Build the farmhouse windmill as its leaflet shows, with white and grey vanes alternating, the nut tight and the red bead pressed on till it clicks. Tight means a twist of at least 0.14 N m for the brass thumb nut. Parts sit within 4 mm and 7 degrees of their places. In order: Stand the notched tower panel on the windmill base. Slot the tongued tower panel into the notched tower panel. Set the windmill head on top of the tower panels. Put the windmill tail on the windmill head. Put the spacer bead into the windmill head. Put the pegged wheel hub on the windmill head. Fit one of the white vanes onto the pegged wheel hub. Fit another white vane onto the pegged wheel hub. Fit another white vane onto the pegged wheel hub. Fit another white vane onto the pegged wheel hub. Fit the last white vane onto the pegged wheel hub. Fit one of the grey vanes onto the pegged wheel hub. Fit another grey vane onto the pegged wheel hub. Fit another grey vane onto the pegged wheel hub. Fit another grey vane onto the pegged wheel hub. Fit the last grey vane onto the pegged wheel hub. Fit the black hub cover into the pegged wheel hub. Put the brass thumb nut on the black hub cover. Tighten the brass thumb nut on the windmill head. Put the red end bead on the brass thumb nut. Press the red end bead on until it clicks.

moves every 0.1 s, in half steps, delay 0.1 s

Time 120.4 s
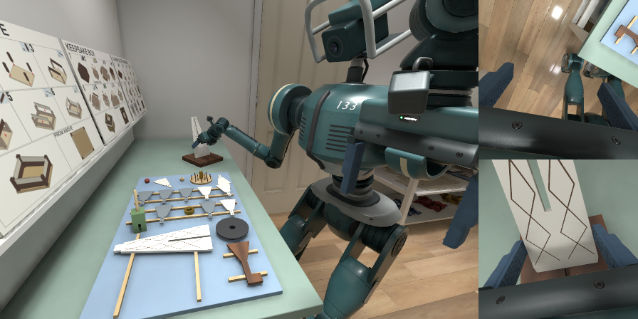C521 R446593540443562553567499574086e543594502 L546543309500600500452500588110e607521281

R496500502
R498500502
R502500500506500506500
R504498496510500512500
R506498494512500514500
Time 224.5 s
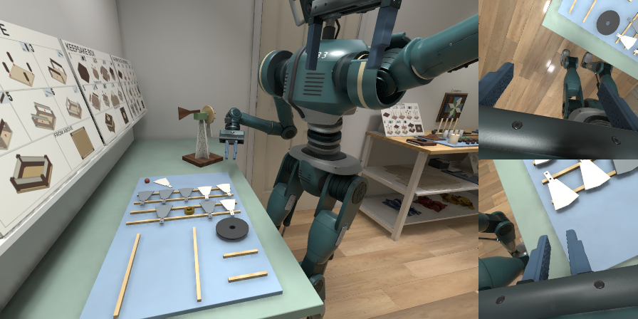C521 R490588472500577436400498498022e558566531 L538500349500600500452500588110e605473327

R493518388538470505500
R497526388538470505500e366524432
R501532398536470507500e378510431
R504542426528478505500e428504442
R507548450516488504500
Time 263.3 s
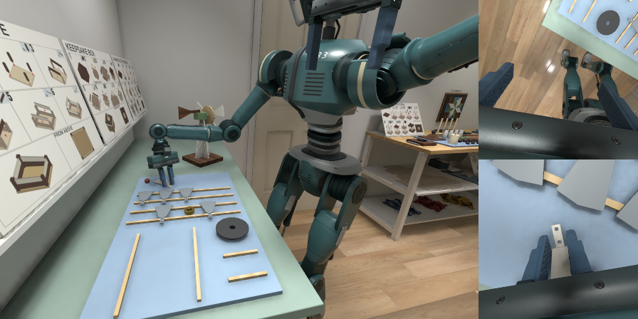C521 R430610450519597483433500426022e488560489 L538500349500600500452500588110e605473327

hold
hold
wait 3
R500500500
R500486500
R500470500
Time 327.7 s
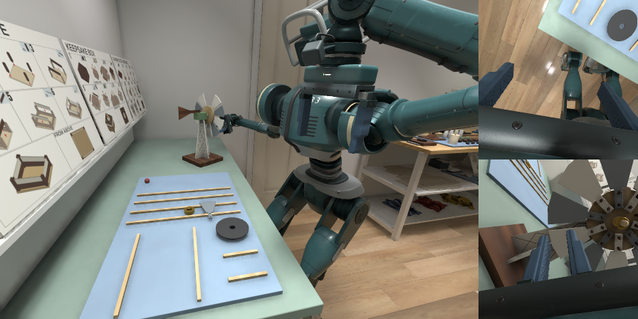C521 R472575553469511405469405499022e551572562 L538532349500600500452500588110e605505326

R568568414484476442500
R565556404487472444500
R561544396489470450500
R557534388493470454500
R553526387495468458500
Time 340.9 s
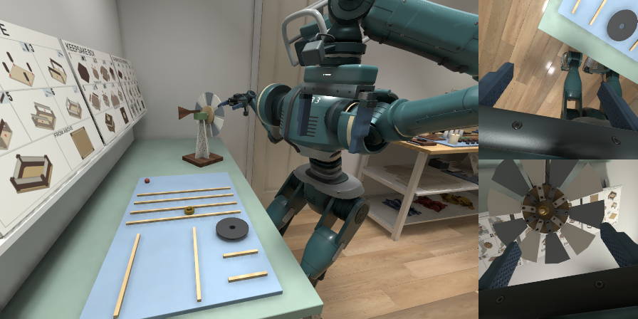C521 R479543560436524427575500434108e552578557 L538532349500600500452500588110e605505327

R500480500e500480498 L500478500e500478500
R500462500e500464500 L500462500e500462500
R500452500e498456502 L500452500e498456500
R500448500e498454504 L500448500e498454500
R500452500e500456502 L500452500e498454500
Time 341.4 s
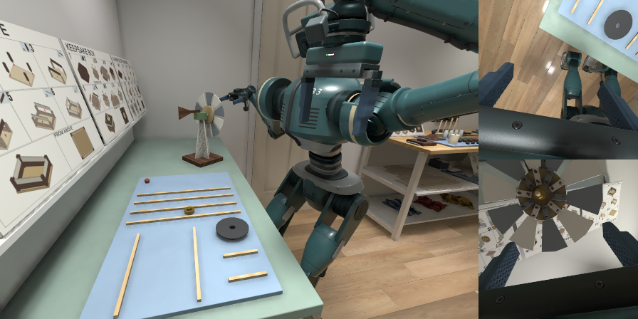C521 R479534560436524427575500434110e552572558 L538523349500600500452500588110e604498327

R500464500e502460498 L500464500e502460500
R500480500e504472494 L500480500e504470498
hold
L500500500
hold
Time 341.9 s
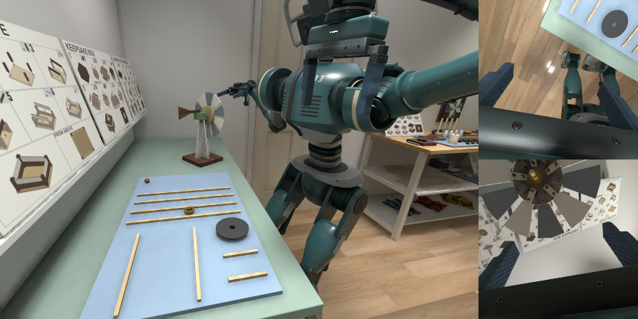C521 R479528560436524427575500434110e552563557 L538517349500600500452500588110e605489326

hold
R500502498498500498500
R506524492492498490500
R514552484485496480500
R523582467477490467500
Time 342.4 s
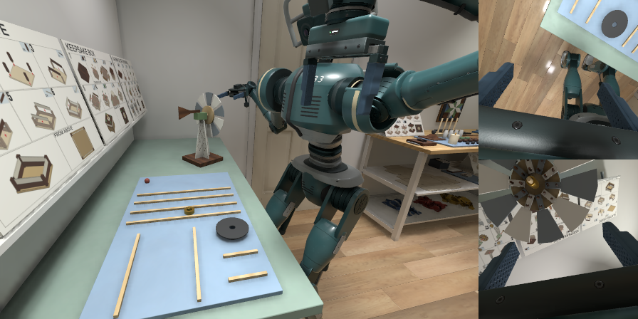C521 R479531559438524425576494435110e553564556 L538516349500600500452500588110e605489327

R531602451469486457500e561506468
R534606437467484455500e567500466
R536600427469482457500e549508465
R534592417471478457500
R532586409471476457500
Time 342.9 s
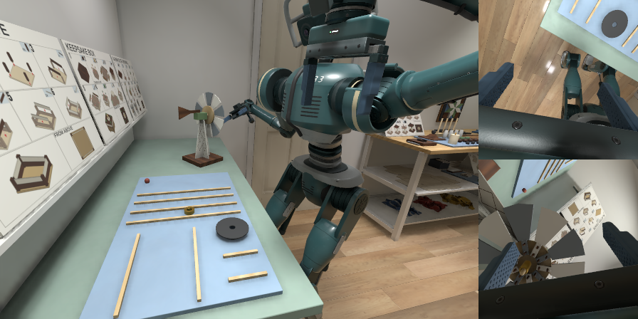C521 R488557543458522412572449453110e566567548 L538517349500600500452500588110e605489327

R531576401473474461500
R529566393475472463500e519502479
R527554389477468465500e516492496
R527546385479466467500e504500496
R525538381483466468500
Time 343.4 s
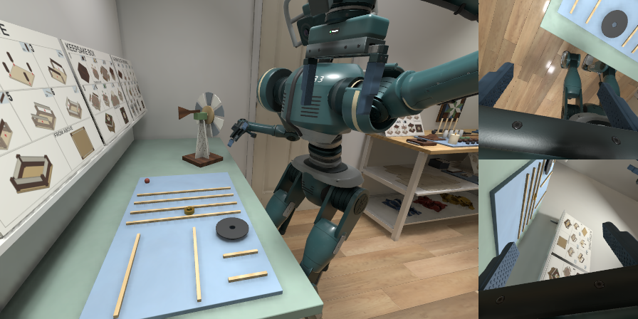C521 R496574518486510402557420483110e572569541 L538516349500600500452500588110e605489327

R521530379485464470500
R521520377489462474500e468512509
R521512377491460476500e456510519
R523506379495458478500
R521500377500456482500
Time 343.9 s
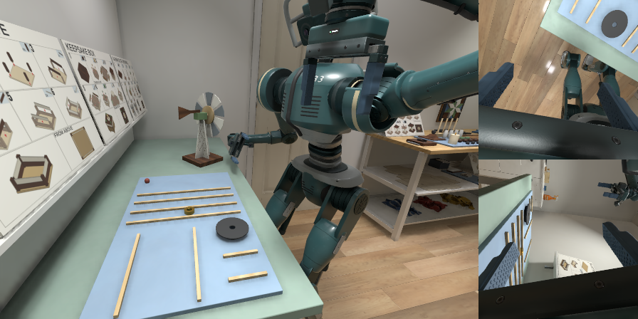C521 R504581482524495403532406513110e566573540 L538516349500600500452500588110e605489327

R521494377504456486500
R523490379508454488500
R523486381512454492500
R523484383516452498500e388540441
R527484385522452503500e380536423
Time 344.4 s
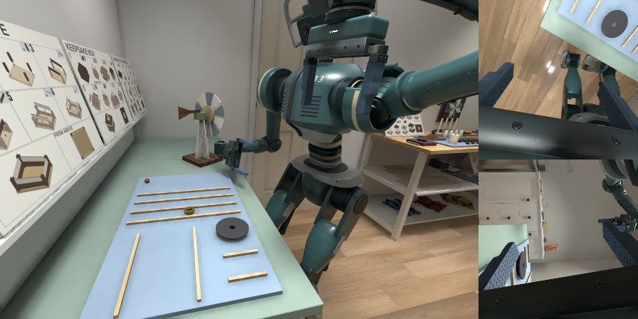C521 R511579450562494422513402517110e543584534 L538516349500600500452500588110e605489327

R527486385528452509500e375524407
R525490387537452519500e371508389
R523494393541454527500e369488377
R517504401543460537500e363464388
R510514412543468545500e363438396
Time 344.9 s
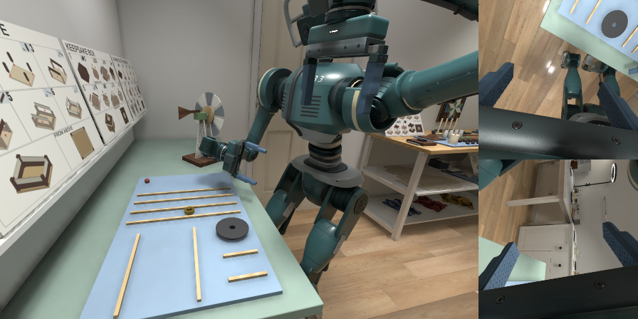C521 R518576423587519455521402498110e511588506 L538516349500600500452500588110e605489327

R496526422541476553500e377422403
R484534430540482557500e405416401
R470540437534490561500e435420406
R460544439528494565500e448416413
R448546441522498569500e462420419
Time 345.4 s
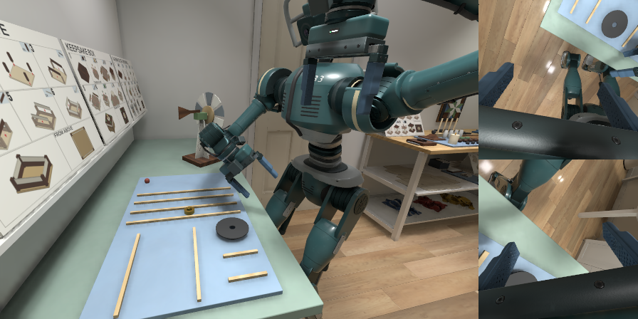C521 R517585401568573492570433475110e484569479 L538516349500600500452500588110e605489327

R436544442514500572500e480430425
R426538442508500572500
R424536442504498568500
R439538454499498552500
R457542467497500536500
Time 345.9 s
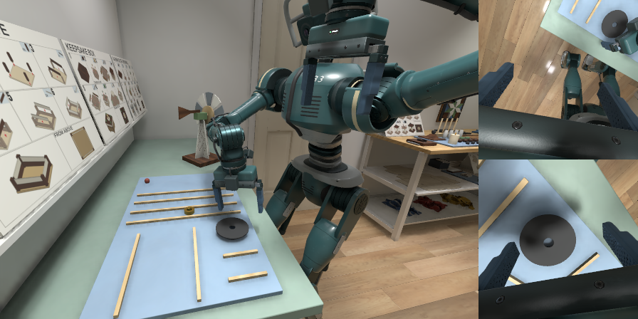C521 R502595387517599502595485472110e479552459 L538516349500600500452500588110e605489327

R478538485496500518500
R492532494
R498520500
hold
hold
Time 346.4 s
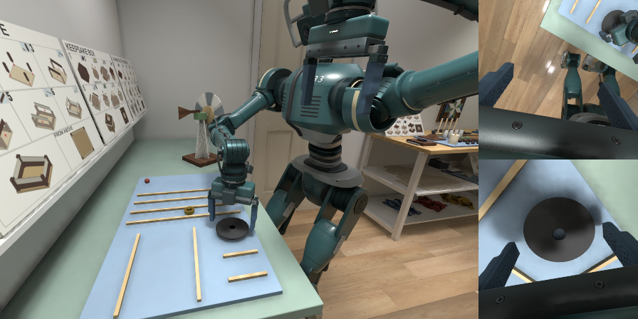C521 R496604383500600500596500472110e482552456 L538516349500600500452500588110e605489327

hold
R502510500
R504520500
R504522500
R502518500
R500512500
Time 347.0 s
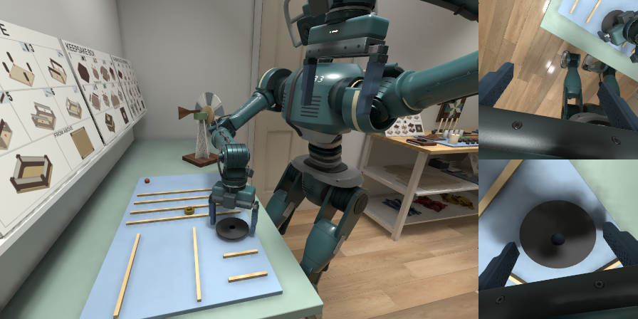C521 R496608383500600500596500472110e482553456 L538516349500600500452500588110e605489327

R500504500500500500460
R500500500500500500460
R500500500500500500460
R500500500500500500460
R500500500500500500490
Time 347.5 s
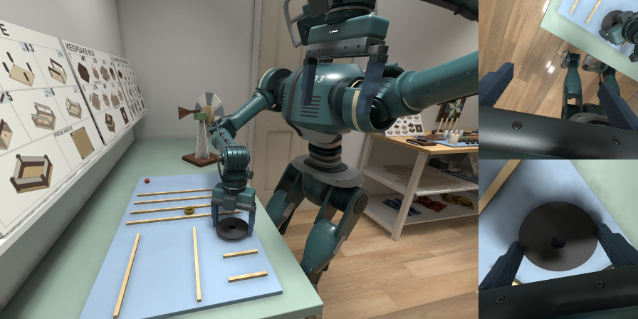C521 R497609383500600500596500472095e483554456 L538516349500600500452500588110e605489327

R500500500500500500490
R500498500500500500490
R500488500
R502472502500500496500
R520448509495494478500
R542424517489488458500
R557410522481482445500
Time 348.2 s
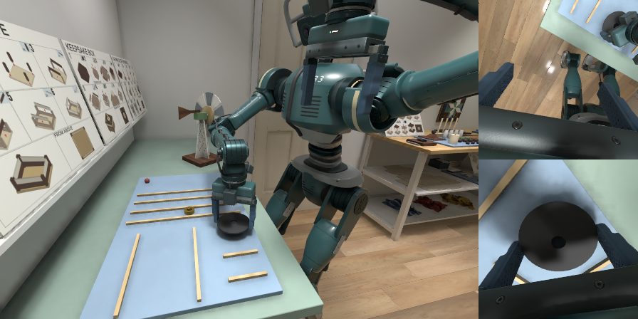C521 R498603383506600499596493474094e481553458 L538516349500600500452500588110e605489327

R561404522474480439500e481516549
R557402524466480439500e489526552
R553402525462482441500e499536552
R543406529456486443500
R533410533453490445500
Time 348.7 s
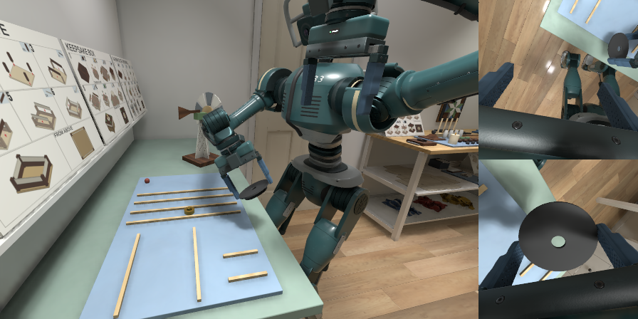C521 R512577390556580481581442498094e477558471 L538516349500600500452500588110e605489327

R519420540449494449500
R507428546445500451500
R493442554443508456500
R482456567443516460500
R472474581443524466500
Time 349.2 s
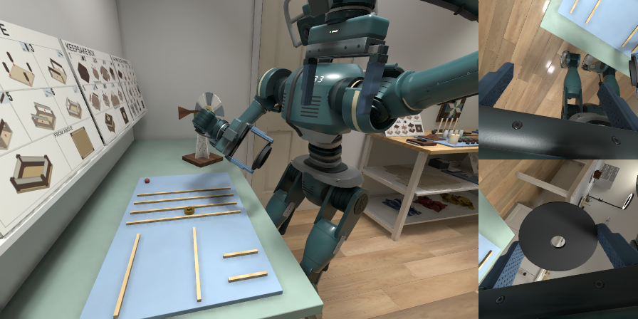C521 R516557401583532455549420534094e485574491 L538516349500600500452500588110e605489327

R464488591443530472500
R463506601447536477500
R461522609451542481500e645528608
R465532613462546489500e649510594
R471538613470546493500
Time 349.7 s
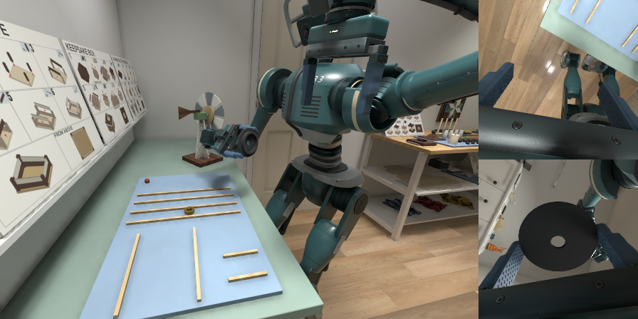C521 R506555426567484428545432558094e514586521 L538516349500600500452500588110e605489327

R475544615476546497500
R479546615480546501500
R483544616486546504500
R487544618490546506500
R489542622494546508500
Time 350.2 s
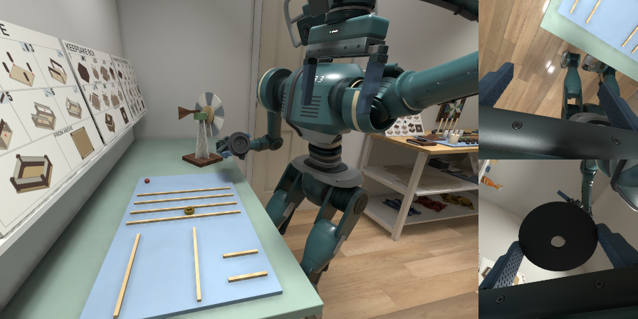C521 R500566457533466412567443547094e549581538 L538516349500600500452500588110e605489327

R493540622498546510500
R495534622504546514500
R495530624508546516500e560464502
R497524628510544518500e548466503
R497518628515544520500e538472501
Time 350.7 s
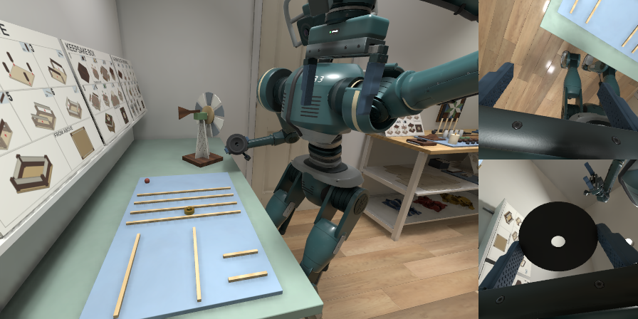C521 R497575490498469405587452513094e570571540 L538516349500600500452500588110e605489327

R493508628519544522500e530484493
R491500630523544523500e518500484
R487490630527542527500
R481480629529540529500
R471468625533538531500
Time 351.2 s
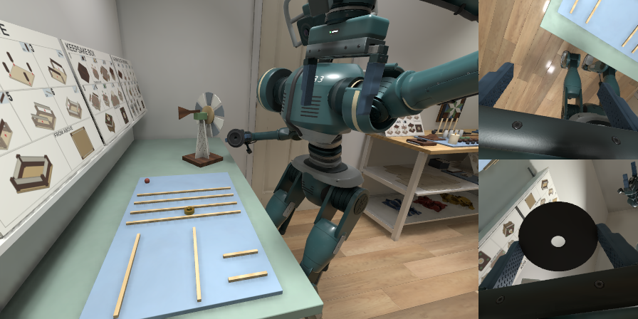C521 R495575524466482407592474471094e576567539 L538516349500600500452500588110e605489327

R463456619535538533500
R451444609537534537500e461510523
R441436598537532537500e451512527
R430428582537528537500
R428428562533524535500
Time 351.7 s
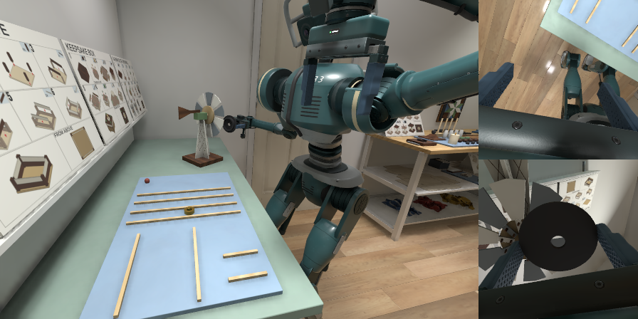C521 R483562553443495418580518443094e568568546 L538516349500600500452500588110e605489327

R437452524521516521500
R454482485508508508500
R467496473
R477500479
R488502488
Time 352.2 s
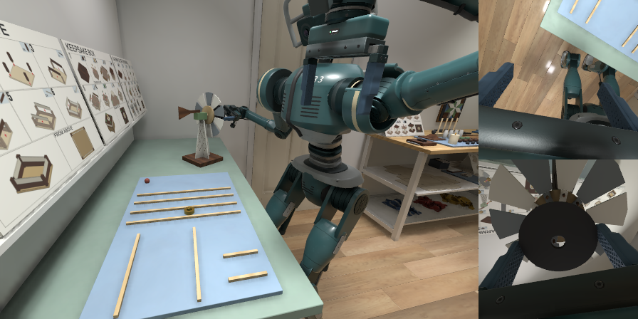C521 R469552558434498425568541440094e559569549 L538516349500600500452500588110e605489327

hold
hold
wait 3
R502502500
hold
hold
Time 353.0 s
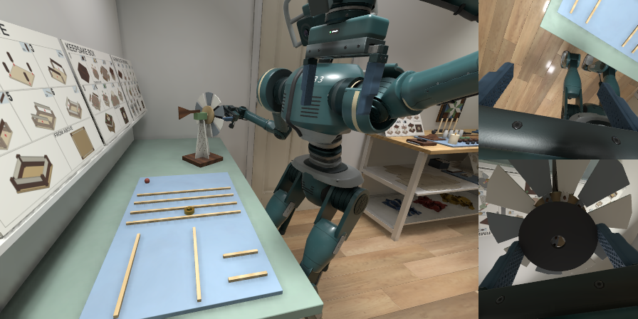C521 R467552555434498425568541439094e559570549 L538516349500600500452500588110e605489327

hold
R496500496
R492498492e502498500
R488498486498502502500e500500498
R486498482
R486500482
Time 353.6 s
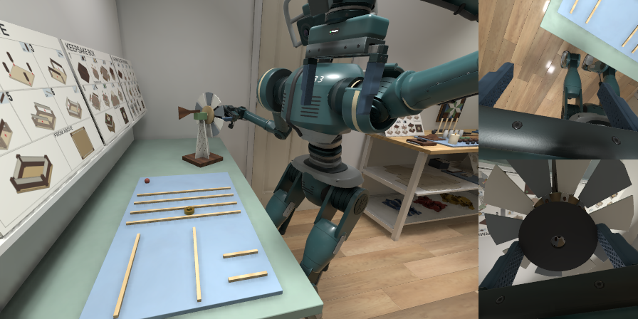C521 R466552554434497425568541439094e559570549 L538516349500600500452500588110e605489327

R488500486
R490500490
R492500492
R494498494
R496498494
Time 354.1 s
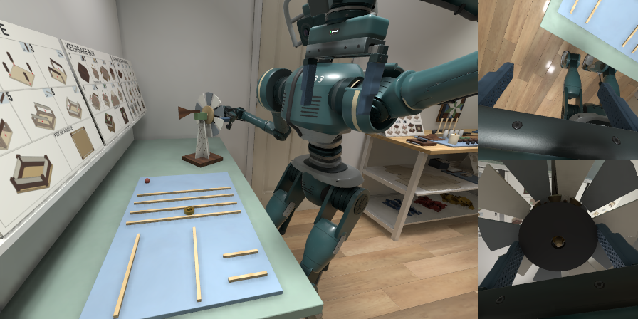C521 R462552550433497425567541438094e558571548 L538516349500600500452500588110e605489327

R496500496
R496500496
R494500494
R492500490
R492500490
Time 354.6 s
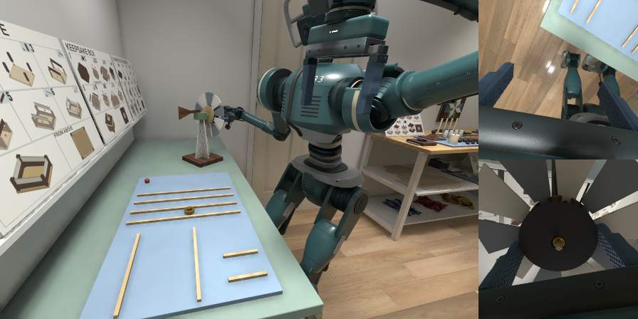C521 R461552549433497425567541438094e557572547 L538516349500600500452500588110e605489327

R492498490
R494498494
R496500496
hold
hold
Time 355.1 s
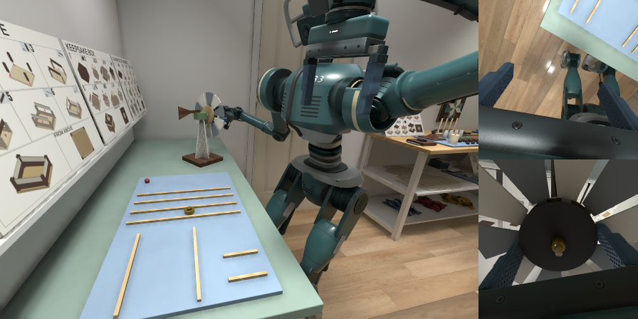C521 R459552547433497425567541438094e556572547 L538516349500600500452500588110e605489327

hold
R500500500500500500514
hold
hold
hold
R504500504
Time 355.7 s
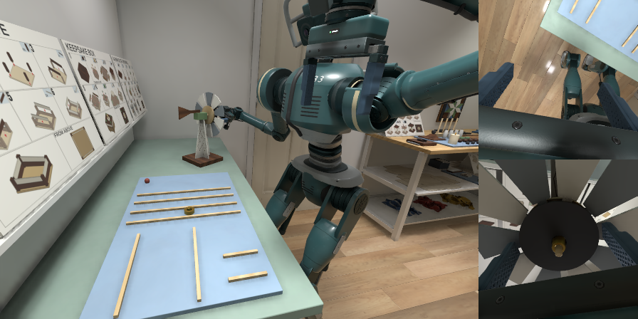C521 R459552547433497425567541438108e556572547 L538516349500600500452500588110e605489327

R512500512
R523502523
R529502533
R539524527496496490460e522486505
R546562507489488472460e532482503
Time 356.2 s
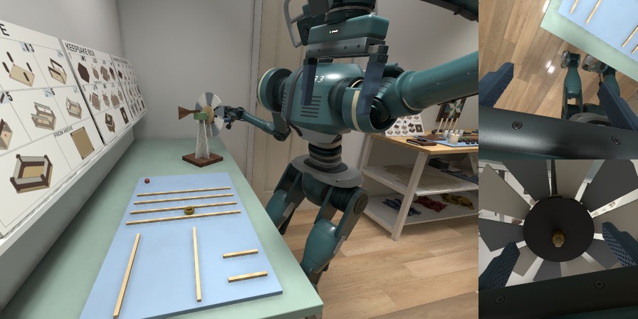C521 R463552551433497426567541438108e558571547 L538516349500600500452500588110e605489327

R554592483483482458460e536484497
R557604462479478453460e534488493
R557602444479474451465e530490493
R556594426477470451500e524492493
R552578411479468453500
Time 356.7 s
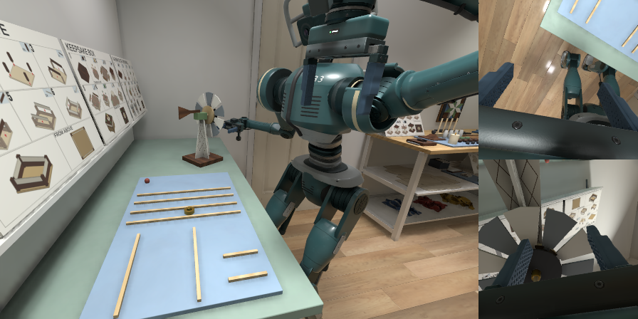C521 R476572548445506417583509445072e566568547 L538516349500600500452500588110e605489327

R547564397479466457500
R543548389481466460500
R537536383485466466500e504504494
R531522379487464470500
R527508375489464472500
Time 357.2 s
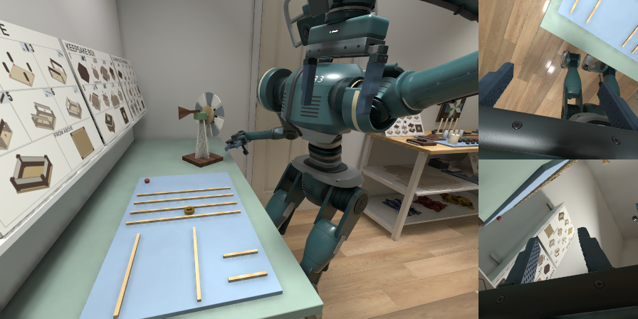C521 R490590522474505404590464474050e570568544 L538516349500600500452500588110e605489327

R523496373491464478500
R519488375494464482500
R517480378498464486500
R515472380500464490500e454520501
R515466378502466492500e442524500
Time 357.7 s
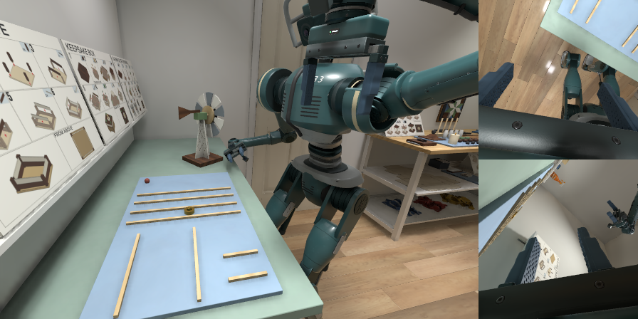C521 R498590485511499401582443510050e564573542 L538516349500600500452500588110e605489327

R515464382504466494500
R515460384506466498500
R515456386508466502500
R515454386510468506500
R515454390512468510500
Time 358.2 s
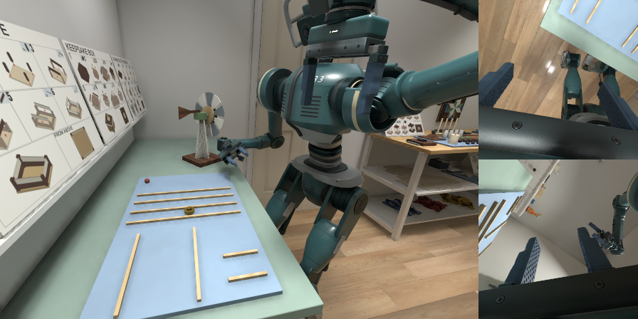C521 R503580453542501409571438533050e545581539 L538516349500600500452500588110e605489327

R517454390516468514500
R519456391520468515500e374520413
R517460390525468521500e367506392
R515464388529468529500e361488372
R507480394535470537500e366464364
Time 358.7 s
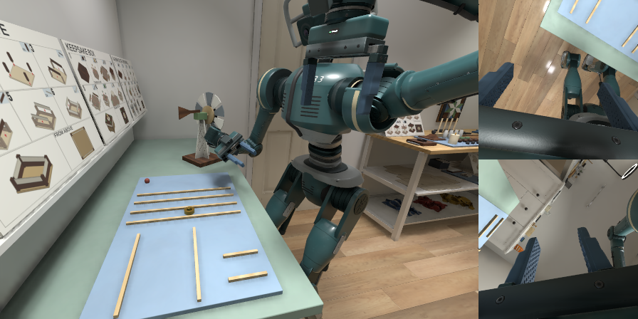C521 R509569424567521428567440545050e513587518 L538516349500600500452500588110e605489327

R495498404541474545500
R476518421543480551500
R454538441543488553500
R431556462543496555500e426420436
R407566482543502555500e435422462
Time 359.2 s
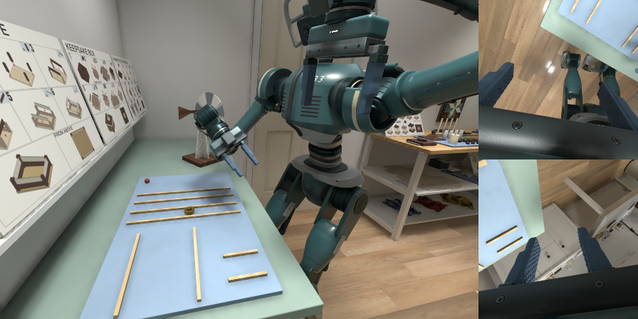C521 R506571401561568460578453541050e485572485 L538516349500600500452500588110e605489327

R386572499541508555500e451434475
R380568511535512549500
R378562519531514545500
R377556527527514541500
R395554527523514535500
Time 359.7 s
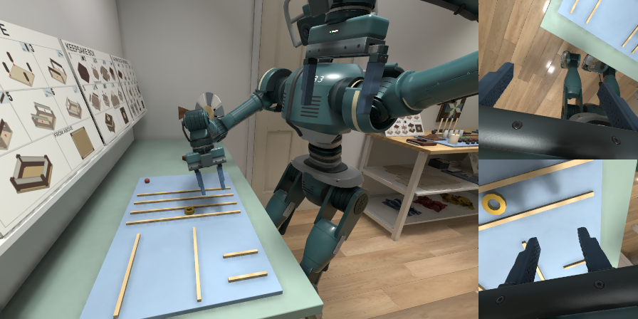C521 R478590401520597488596483523050e473557478 L538516349500600500452500588110e605489327

R425554522515510524500
R458548511508506514500
R484540504
R498526500
hold
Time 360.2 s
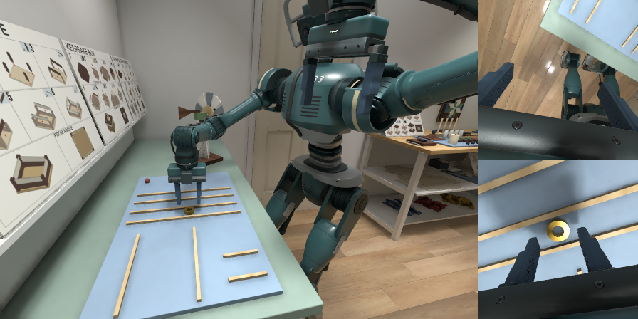C521 R460602405500600501599499515050e472555478 L538516349500600500452500588110e605489327

R500502500
hold
hold
R500512500500502500500 L482510518500504506460
R500524498498504500500 L461518539500506514460
R500528498 L440524566499512520460
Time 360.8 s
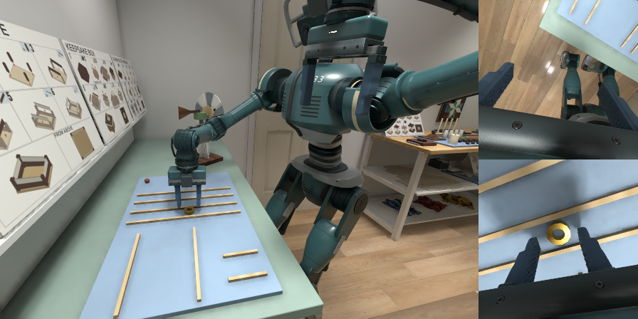C521 R460605405500600500599500514050e473556478 L537517350498600500453499588110e604489327

R500524500500502500500 L426524586499516526460e456474505
R500514500 L423518598499520528460e446464511
R502506500500500500460 L425512602497522528460e436458518
R500500500500500500460 L427506606495524526460e425454526
R500498500500500500460 L431500602495524522463e419454534
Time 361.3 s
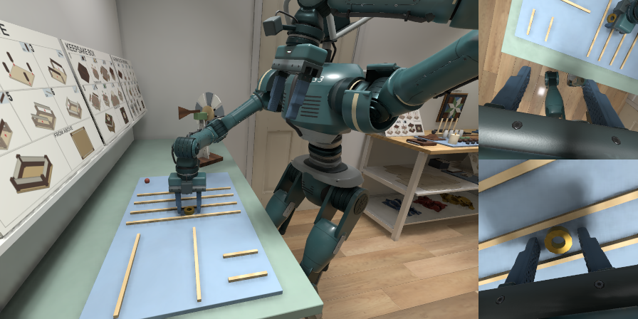C521 R460610405500600500599500513049e474558478 L518523372476597500468492594065e591481329

R500488500500500500461 L440498586494522516500e427462534
R506474498498502496500 L456500559494516510500e445474527
R530450489488510482500 L477500531496510506500
R557430480477518465500
R581422478471524451500
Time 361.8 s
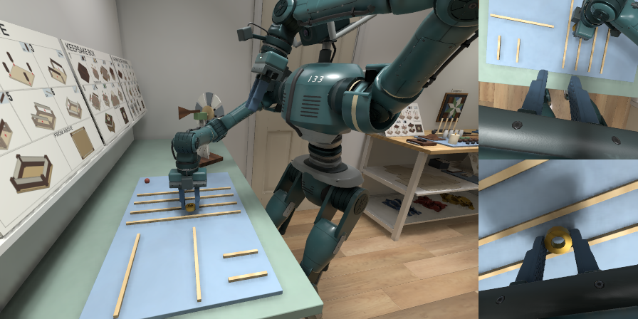C521 R462606404503600498599497511033e473558479 L505523391465594499484495599028e575472336

R593424475471524445500
R597426479470524439500
R594428483470522437500
R586432490472522437500
R578436496474522437500
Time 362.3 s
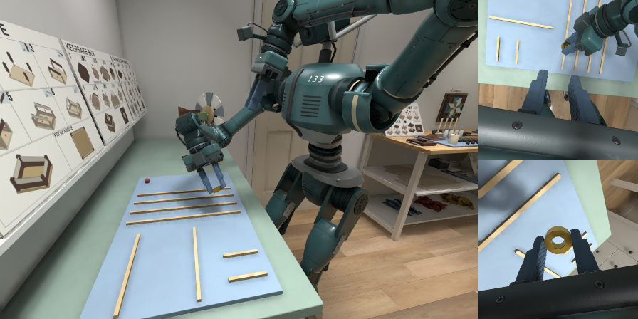C521 R484586399544584469588452496033e479567485 L505523391464593500485495599028e575472336

R566438506474522435500
R552442515474522437500e561554544
R539450527474524437500
R523458537474524437500
R507468552474528439500
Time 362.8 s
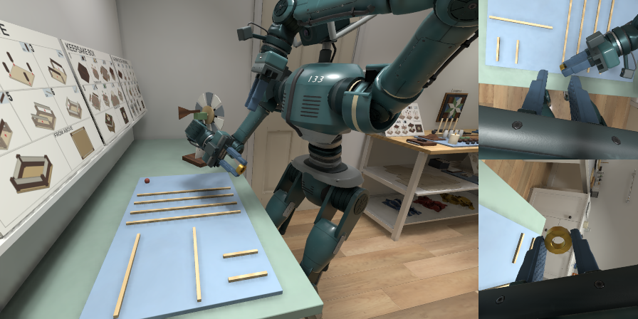C521 R502568402572533439541409499033e494581495 L505523391464593500485495599028e575472336

R494478568474532441500
R482490589477536445500
R475502603479538451500
R471512613483540458500
R471518619485540466500e630484567
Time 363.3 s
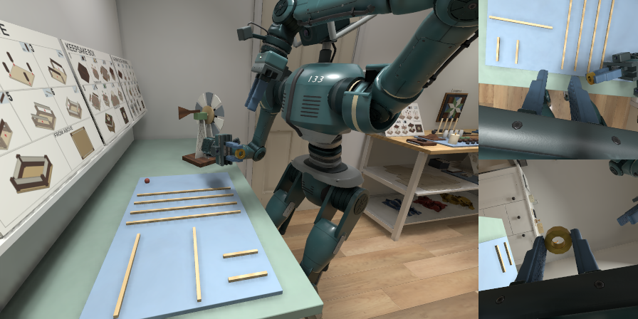C521 R501563419556486419495401513033e524590517 L505523391464593500485495599028e575472336

R475520623491540476500e622472557
R481516625496540484500
R485510624500538492500
R489502626504538498500
R493490624510536506500
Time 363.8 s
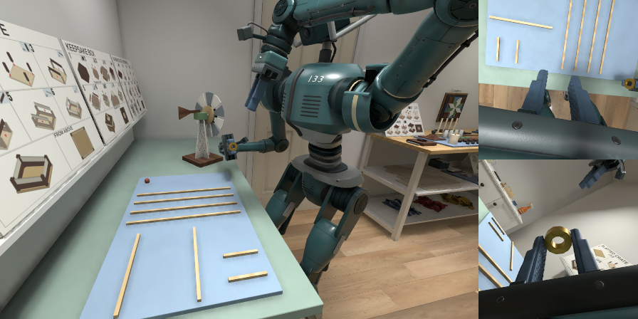C521 R493567455514470406479406527033e555582533 L505523391464593500485495599028e575472336

R499478622518536514500
R503458614527534523500
R505444600531530531500e554466497
R504444574529522529500e534486487
R503456544525514523500e516498488
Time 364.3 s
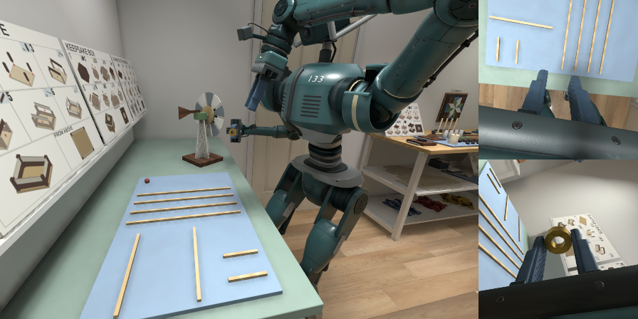C521 R492560483488486402498401515033e574568540 L505523391464593500485495599028e575472336

R503476520514506516500e504504492 L500500500
R500492506
hold
hold
B500499499
